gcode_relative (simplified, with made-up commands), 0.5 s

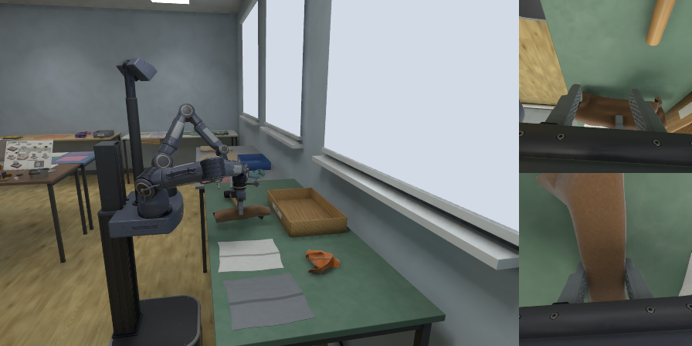R 475 -99 92, 0 -1 -100, 3 -100 1, 42. L 414 156 151, 1 -52 -85, 100 3 0, 61. Base. Camera 312 -1622 688, 17 95 -25, 99 -17 0

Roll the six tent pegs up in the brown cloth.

T1 G91 G1 X0.0 Y14.2 Z-18.9 A0.5 B0.1 C-0.5 S37.0
